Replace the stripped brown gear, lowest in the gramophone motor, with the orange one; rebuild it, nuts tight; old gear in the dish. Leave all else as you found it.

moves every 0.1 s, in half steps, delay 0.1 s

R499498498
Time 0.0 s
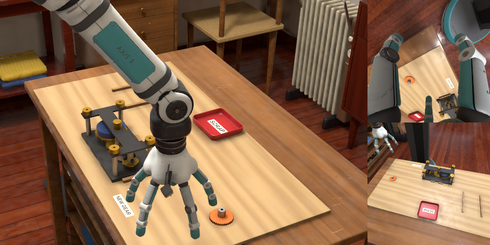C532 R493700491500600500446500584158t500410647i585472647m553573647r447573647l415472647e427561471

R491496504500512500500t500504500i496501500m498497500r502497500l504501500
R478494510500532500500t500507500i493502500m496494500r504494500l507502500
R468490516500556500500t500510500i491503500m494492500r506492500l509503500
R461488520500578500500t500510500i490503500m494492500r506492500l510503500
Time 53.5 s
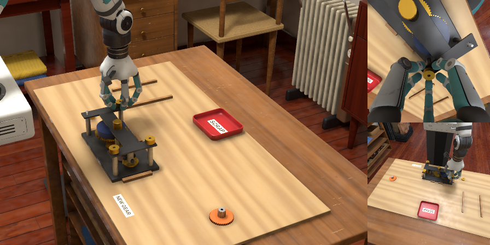C532 R454718630500600500470500595034t500475646i523493646m515520646r485521646l476493646e419570586

R499498498500608500500
R499498498500608500500
R501498498500606500500
R499498498500606500500
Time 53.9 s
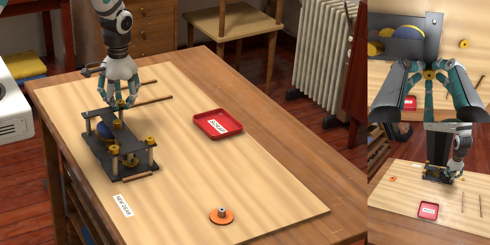C532 R454718630500600500548500588034t500475646i523493646m515520646r485521646l476493646e419570586

R499498498500608500500
R499498498500608500500
R501498498500608500500
R501498498500608500500
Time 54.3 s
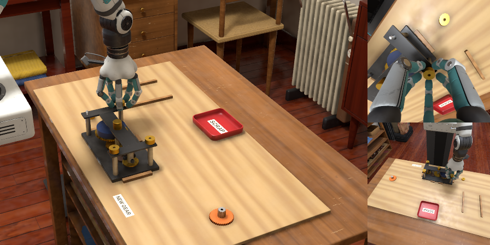C532 R454718630500600500593500537034t500475646i523493646m515520646r485521646l476493646e419570586

R499498498500608500500
R499498498500608500500t500504500i496501500m498497500r502497500l504501500
R499498498500606500500m497496500
R499498498500598500500t500504500i495501500r502497500l505501500
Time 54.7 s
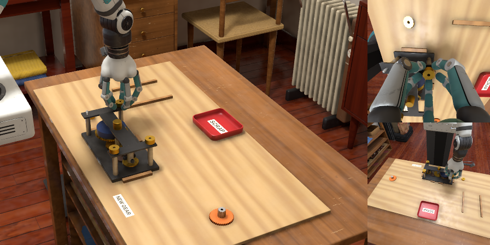C532 R454718630499600500586500449032t500477646i522493647m514519647r486520646l478493647e419570586

R499498498500586500500t500504500i495501500m497496500r502497500l505501500
R499498496501558498500t500504500i495502500m497496500r502497500l505502500
Rt500504500i500501500m497496500r502497500l501500500
R499500498500488500500t500499500m500500499r503496500l500500499
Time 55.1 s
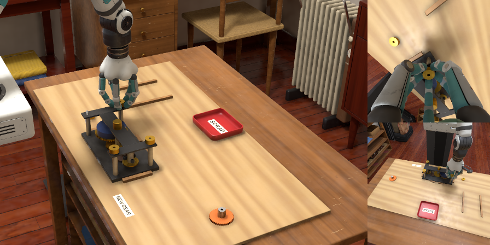C532 R454718630500600500550500414024t500480647i519493647m512516647r488517646l481494647e419570586

R501500498500456500500m500501499
R501500498500428500500t500504498i495501498m497496498r501498499l505501498
R499498498500406500500t500510496i488503495m493490495r505494495l511504495
R499498498500396500500t500513494i483504491m490486492r509490492l516505492
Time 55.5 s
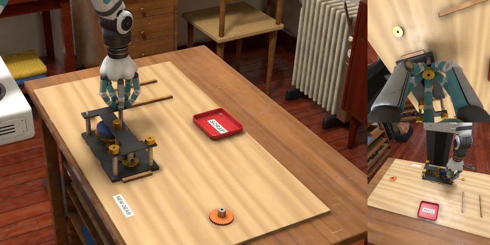C532 R454718630500600500578500438022t500480647i520494647m511515647r488514647l482494647e419570586

R499498498500394500500t500514493i481504490m489485490r511488491l517505491
R499498498500392500500t500514493i480504489m488484489r512487490l518505490
R499496496500392500500
R499496496499392502500l518504490
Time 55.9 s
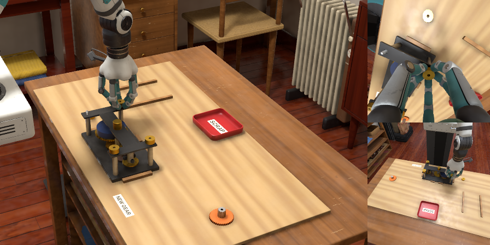C532 R454718630500600500599500512020t500482647i518495647m510514646r489514646l483495646e419570586

R499498496499392502500i481503489
R499498496500394500500
R499496496500394500500
R499496496500392500500
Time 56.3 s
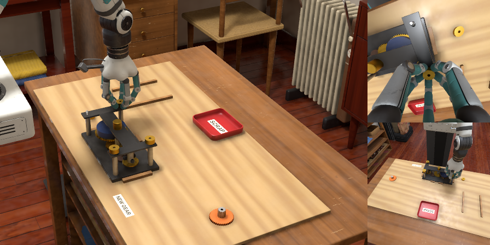C532 R454718630500600500561500579020t500482647i518495647m510514647r489514646l483496646e419570586

R499498496500392500500
R499498496500392500500i480502490r513488490l518503490
R499496496500392500500
R499496496500394500500
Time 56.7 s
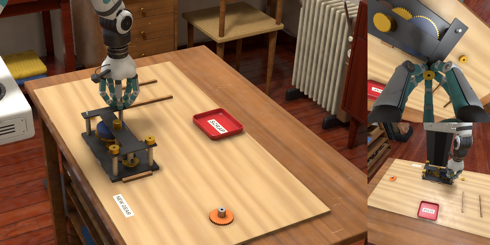C532 R454718630500600500485500599020t500482647i518495647m510514647r489514646l483496646e419570586

R499498496500394500500
R499498496500392500500
R499498496500392500500
R499498496500392500500i481502489m487483488l519502490
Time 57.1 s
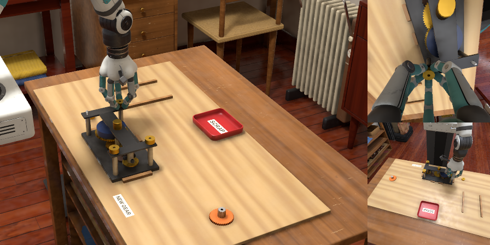C532 R454718630500600500419500558020t500482647i518495647m510514647r489514646l483496646e419570586

R499498496500392500500
R501498496500394500500
R501498496500394500500
R501498496502400501500t500507497i490501496m494491495r507494496l510501496
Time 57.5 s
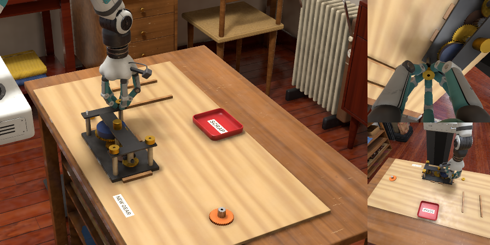C532 R454718630500600500400500493020t500482647i518495647m510514646r489514646l483495646e419570586

R501498496502414501500t500500499i500500501m500499500r501500500l501500500
R501498496500442500500t500499500i501500500m500501500r500501500l499500500
R501498498500474500500m501501500
Rt500500499i501499499r500501499l500500499
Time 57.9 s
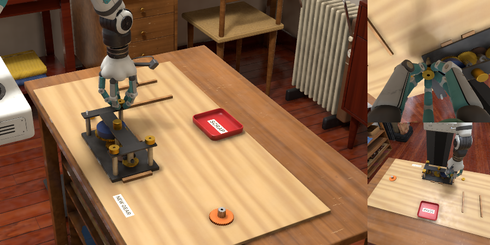C532 R454717630500600500424500435023t500480647i519495648m510516647r487515647l481495647e419570586

Rt500499499m501500499l499500499
R499498496501500498500t500495499i504498499m503504499r498504499l496498499
Rt500495500i504498500m504505499r498506500l495498500
R499498498500500500500r498506500
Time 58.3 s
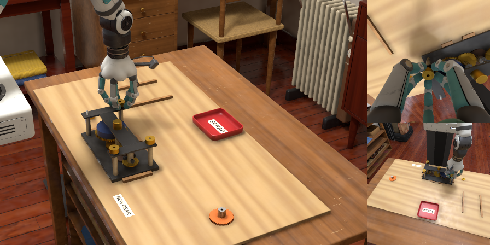C532 R454718630500600500425500434028t500477646i521494646m512517646r486517646l479494646e419570586

R500498500500514500500m502502500r499502500l498499500
R500498500500540500500m501500501r500500501
R499498498500568500500
R499498496500590500500
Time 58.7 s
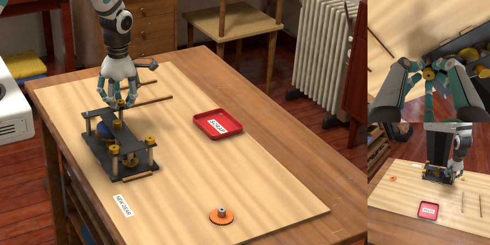C532 R454718630500600500417500445035t500475646i524493647m515520646r485521646l476493646e419570586

R499498498500600500500
R501496498500604500500
R501498498500604500500
R499498498501604498500
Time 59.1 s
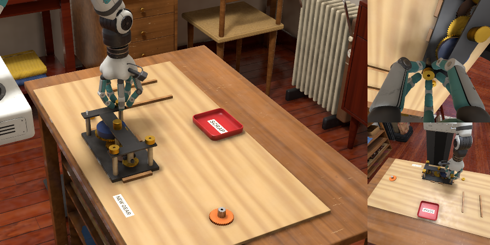C532 R454717630500600500401500513035t500475646i524493647m515520647r485521647l476493646e419570586

R499498498500606500500
R499498498500606500500
R501498498500604500500
R499498498500604500500
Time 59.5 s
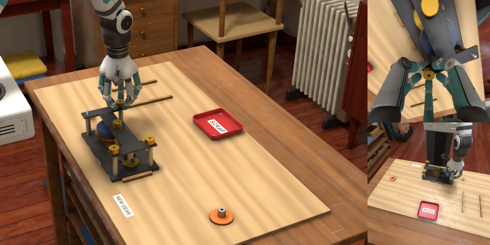C532 R454717630500600500439500579035t500475646i524493647m515520647r485520647l476493646e419570586

R499498498500604500500
R499498498500604500500
R499498498500606500500
R501498498500606500500
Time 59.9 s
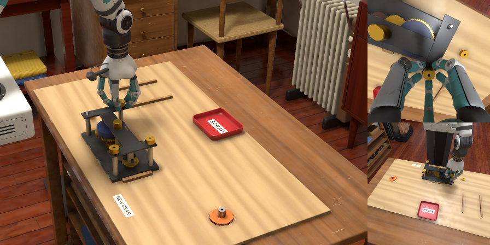C532 R454717630500600500521500598035t500475646i524493647m515520647r485520647l476493646e419570586

R501498498500604500500
R499498498500604500500
R499498496500604500500
R499498496500604500500
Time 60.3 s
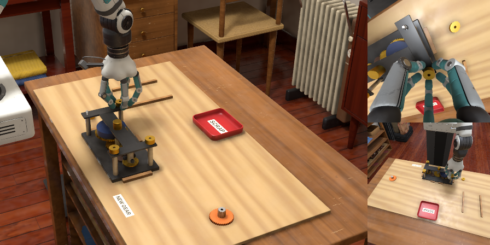C532 R454717630500600500584501554035t500475646i524493647m515520647r485520647l476493646e419570586

R499498498500604500500
R499498498501606498500
R499498498501606498500
R499498498500604500500t500503500i496501500m497497500r503496500l503500501
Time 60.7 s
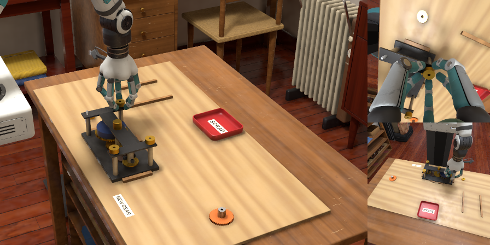C532 R454717630500600500598500479035t500475646i524493647m515520647r485520647l476493646e419570586

R501498498500604500500t500505501i495501500m496496500r503495500l504501501
R501498498500598500500t500505500i494502499m496496499r504495499l504501500
R499498498500582500500t500505500i494502500m496495500r504495500l506502500
R499498498500556500500t500506500i499500500m497495500r504495500l506502500
